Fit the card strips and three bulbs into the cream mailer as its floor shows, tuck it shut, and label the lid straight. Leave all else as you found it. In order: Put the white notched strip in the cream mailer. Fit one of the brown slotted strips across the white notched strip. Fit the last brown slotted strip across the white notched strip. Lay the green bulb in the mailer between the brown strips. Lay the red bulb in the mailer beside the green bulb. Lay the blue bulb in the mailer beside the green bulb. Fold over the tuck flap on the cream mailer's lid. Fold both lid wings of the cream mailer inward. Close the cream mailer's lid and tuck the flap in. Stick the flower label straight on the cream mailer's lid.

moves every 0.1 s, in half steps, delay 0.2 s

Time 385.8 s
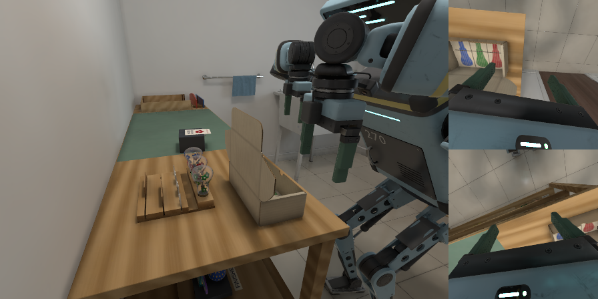C522 R563548446500600500513500401110e569506521 L546546344501600500514500401110e610507305

hold
R500494500e493514496 L500494500e494510499
R502480500e484530491 L500478500e488522498
R502464500e479532484 L500462500500500502500e484522499
R500452498e484520478 L500450500e481508504
R500450500e490506480 L500450500e484496507
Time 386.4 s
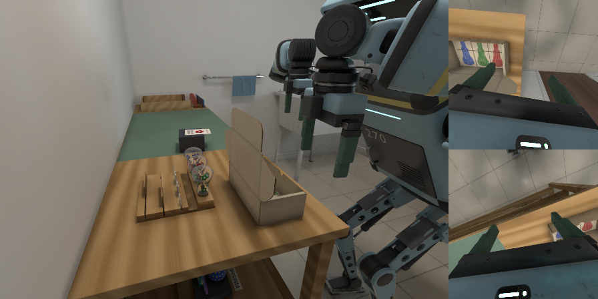C522 R564544446500600500513500401110e567509520 L546543344500600500514500401110e608509304

R500456500e493498484 L500456500e488490508
R500460500e495494485 L500458500e490486508
R500464500e497494485 L500464500e490488508
R500474500e501488494 L498476500e497484505
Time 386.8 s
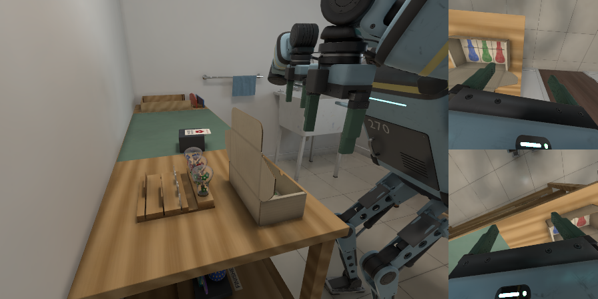C522 R564533446500600500513500401110e564511515 L546531344500600500514500401110e605508306

R498492500 L498494500500500498500
hold
hold
hold
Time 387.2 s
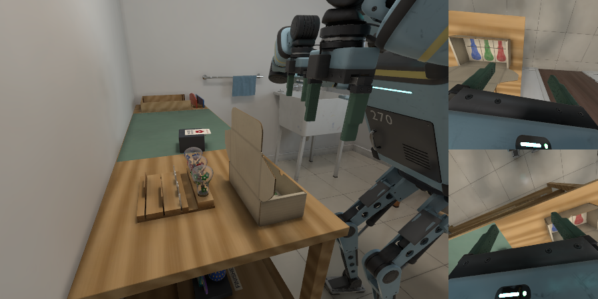C522 R563530446500600500513500401110e564510514 L546529344501600500514500401110e604506307

hold
hold
R502500498498500498500
R503500495
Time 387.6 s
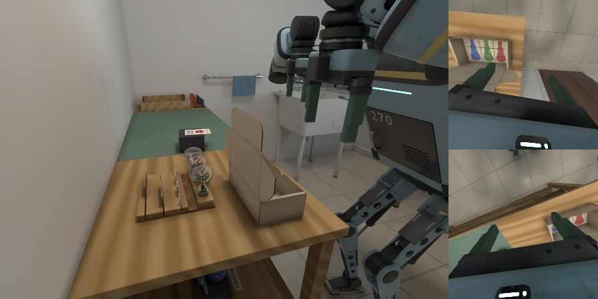C522 R563530446499600500513500401110e564509514 L546529344501600500514500401110e604506307

R505502493496502497500
R509504487495504495500e501496504
R511506484493504493500e502492502
R514506478492506490500e500498500
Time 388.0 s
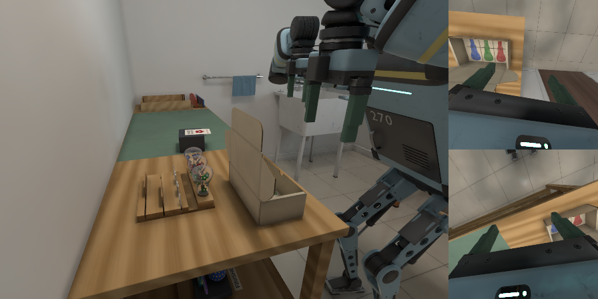C522 R565530444502600497511497401110e564510514 L546529344501600500514500401110e604506307

R519506475490508488500e500498500
R522508470488508487500e501496504
R525506466487510485500e501496504
R527506465485514481500e501498504
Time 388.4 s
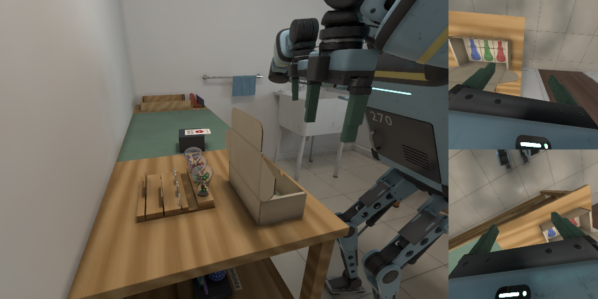C522 R568532439509599491506491401110e564509514 L546529344501600500514500401110e604506307

R530506461486516479500e501496504
R533502458484516476500e501496504
R535500456483518474500e501498504
R534498454483522470500e501498504
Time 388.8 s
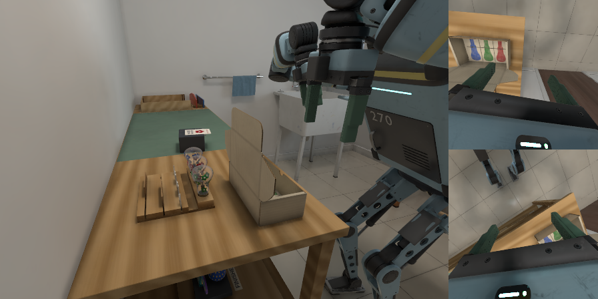C522 R575533430523595477492479403110e564508514 L546528344501600500514500401110e604506307

R534494452484526466500e501498504
R532488449485528464500e502492502
R529486447485530462500e501496504
R525482446485534460500e501498504
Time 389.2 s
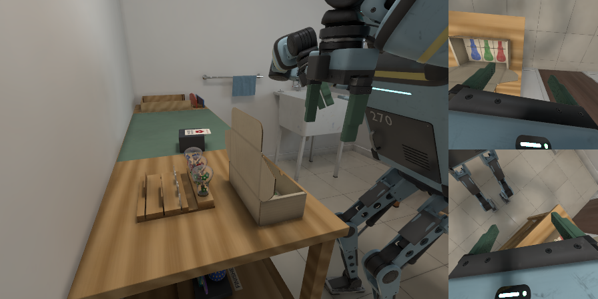C522 R581532421537585463471472408110e565507514 L546528344501600500514500401110e604506307

R521478445486536458500e501492504
R515474446484536456500e503490507
R508470449485536454500e503492507
R504468450487538453500e505488507 Le500496498
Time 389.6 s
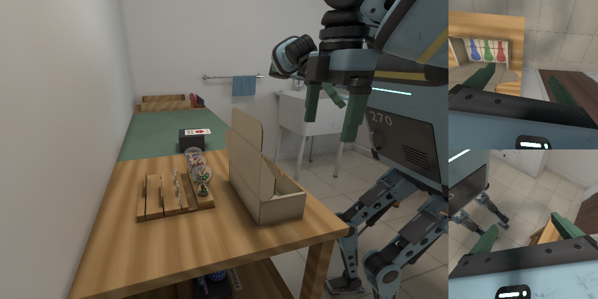C522 R587528409548567443442476422110e565505515 L546529344501600500514500401110e604506307

R497468453487538453500e505484507 Le498500500
R492466458486536456500e507480507
R489466465485536462500e510472512
R487474473485534471500e512468513
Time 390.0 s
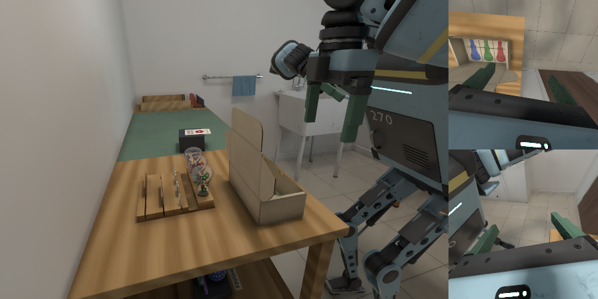C522 R587521398549542424417495444110e566503516 L546528344501600500514500401110e604506307

R483480482488532477500e514462511
R476488489491532484500e515464509
R467492493494534489500e516462511
R457496500500538488500e518462512
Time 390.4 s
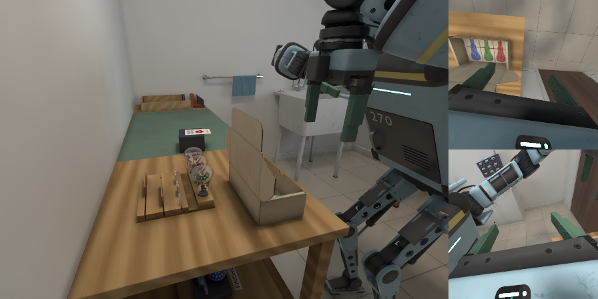C522 R582516393532524408405510469110e569493519 L546528344501600500514500401110e604507307

R444500505505542485500e518468514
R429502510506548481500
R413504515507556475500e516474511
R399506525508562469500e514478511
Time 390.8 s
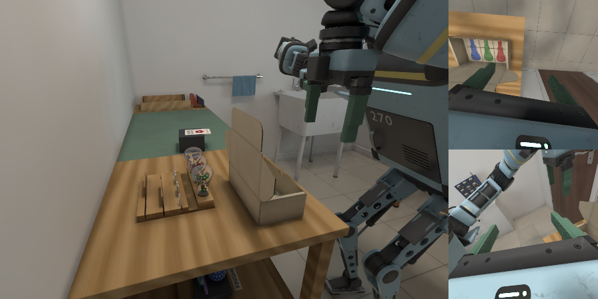C522 R573515393509523403402520496110e572488521 L546529344501600500514500401110e604507307

R386510539508566459500e513484515
R380512552505572452500e512488513
R381516564503576445500e510490510
R389516576500580441500e508494510
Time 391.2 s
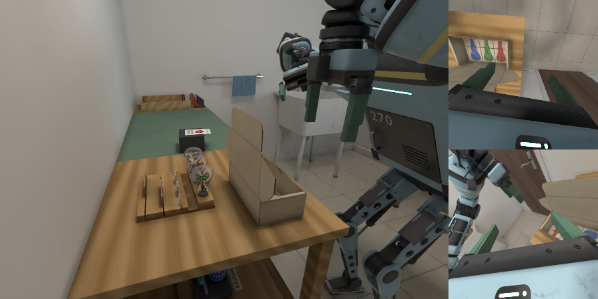C522 R547518402467533412424547546110e575483524 L546529344501600500514500401110e604507307

R404520585496582440500e504500509
R419524592494582440500e504500509
R437526593491578441500e504500509
R457528591491574443500e505498507
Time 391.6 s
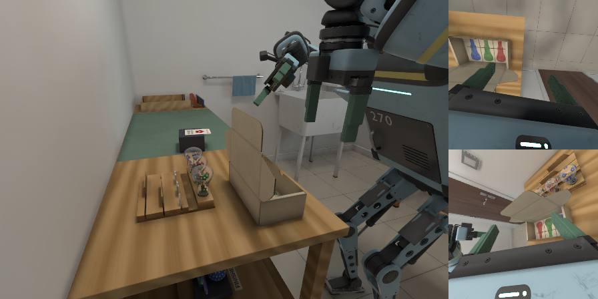C522 R526522420441553440489569572110e577482526 L546528344501600500514500401110e604506307

R476528589492570445500e503502507
R492526584496566448500e503502507
R505524576498562451500e503500505
R517518569497558455500e503500505
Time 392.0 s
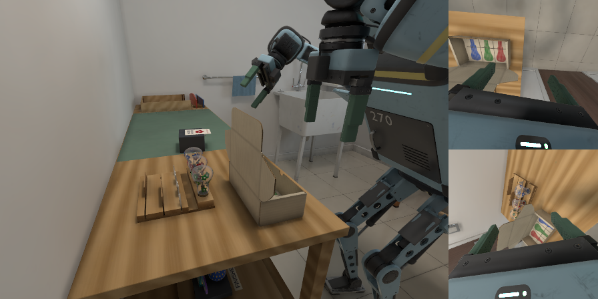C522 R520528440443576468553564556110e578483529 L546529344501600500514500401110e604507307

R524514564498554457500e503500507
R530512557500548459500e503498505
R533508549501542464500e502500502
R536504544503538466500e501502504
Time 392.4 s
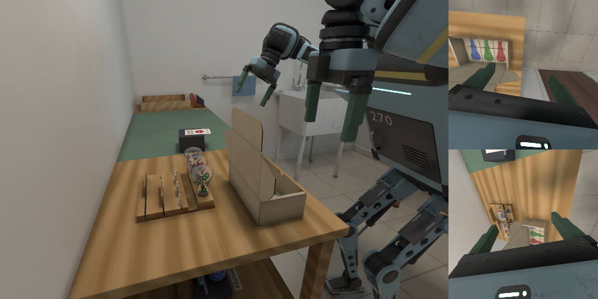C522 R525532453462591486587541526110e579483530 L546528344501600500514500401110e604506307

R535500538504534468500e501502504
R534498533504530470500
R531496527503526474500
R528494522504520478500
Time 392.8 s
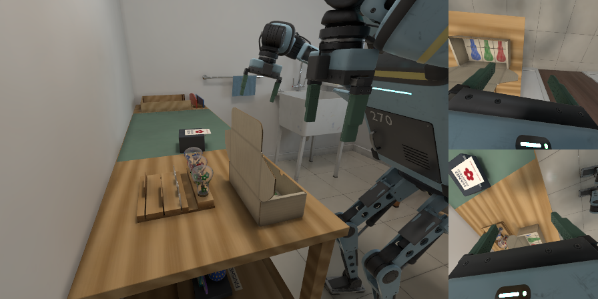C522 R533532462482598495598518502110e579483531 L546529344501600500514500401110e604507307

R525494519504516482500
R520494514503514486500
R516494511502512488500
R511496508502508492500
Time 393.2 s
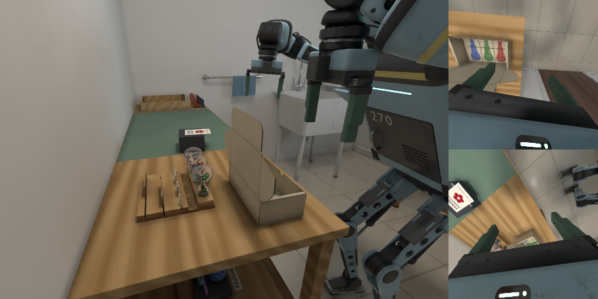C522 R538531466496600499599504489110e580483532 L546528344501600500514500401110e604506307

R505498505501504494500
hold
hold
hold
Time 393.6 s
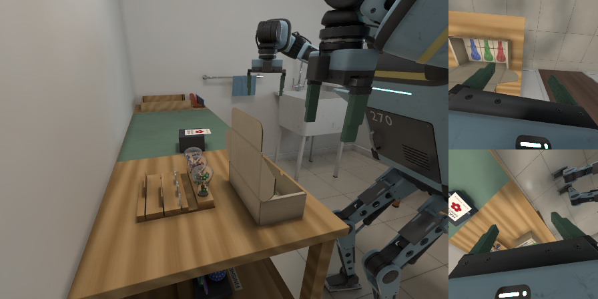C522 R540530467500600500599500485110e580483532 L546528344501600500514500401110e604506307

B505497507
B516493521
B528488537
B539483551
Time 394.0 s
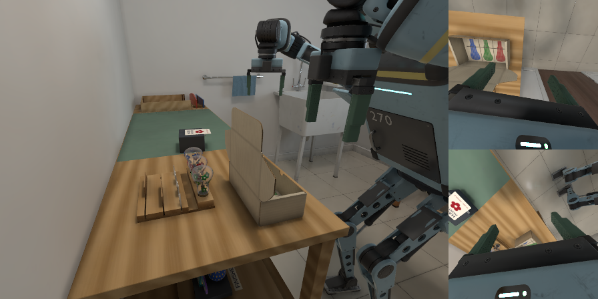C522 R539530466500600500599500487110e578483531 L546528343500600500515500401110e604506307

R494504499 B547480562
B552478568
B554478570
B552479568
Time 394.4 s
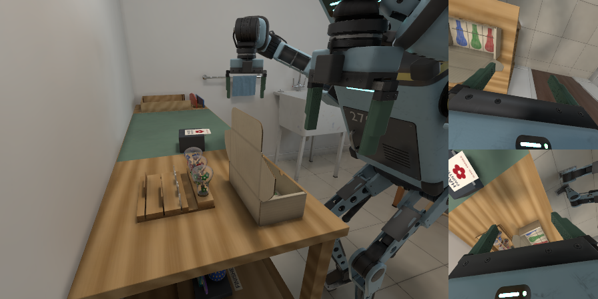C522 R512530446500600500600500505110e538483516 L543528326501600500534500406110e607507301

B548480564
B541483555
R504498501 B531487542
B519492526
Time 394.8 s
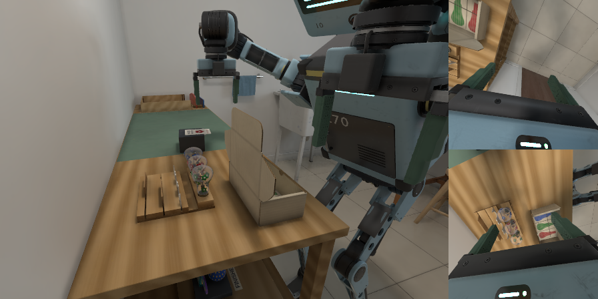C522 R492530422500600500597499523110e509483500 L542529310501600500549500413110e610507298

B508496511
hold
hold
hold
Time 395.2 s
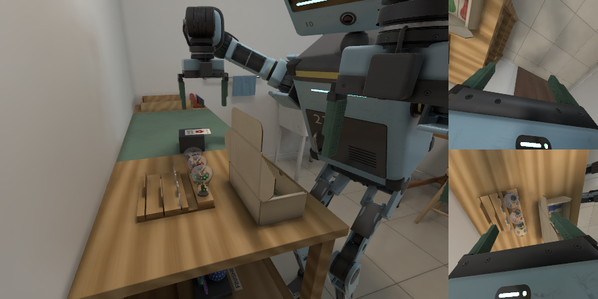C522 R485530413500600501596499529110e494483488 L543529304501600501555500417110e612507295

hold
hold
hold
hold
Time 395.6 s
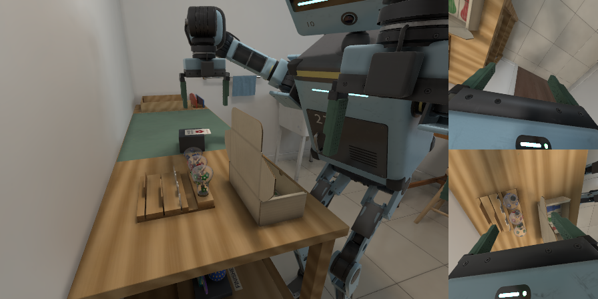C522 R486530413500600500596500529110e494483488 L544529304501600500555500416110e612506296

R487520493500500500460
R473544484500500500460
R458566477500500500460
R449580471500500500460e484536468
R443588470500500500460e485540464
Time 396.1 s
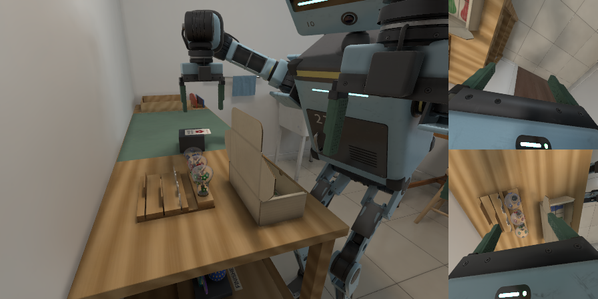C522 R482536411500600500596500529083e492487485 L544528304501600500555500416110e612506296

R443590470500500502460e487540463
R445586471500500502472e489542463
R447582471e490544457
R458564477e494534466
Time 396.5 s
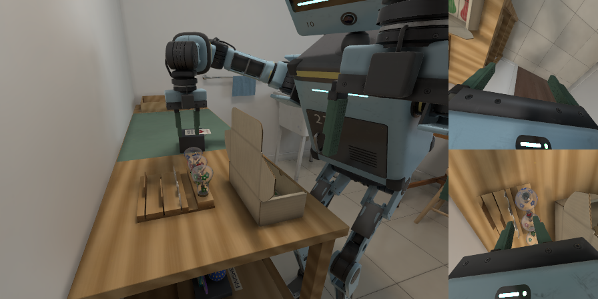C522 R471552405500600500596499529033e490493479 L544529304501600500555500416110e612507296

R472544486
R487520493
hold
hold
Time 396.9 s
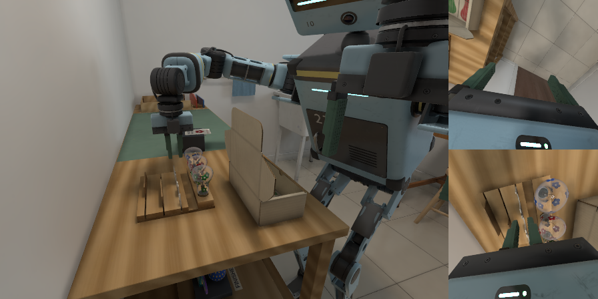C522 R462566401500600501596499529019e488501471 L544529304501600500555500416110e612506296

hold
hold
R500518500
R500540498
R500556498
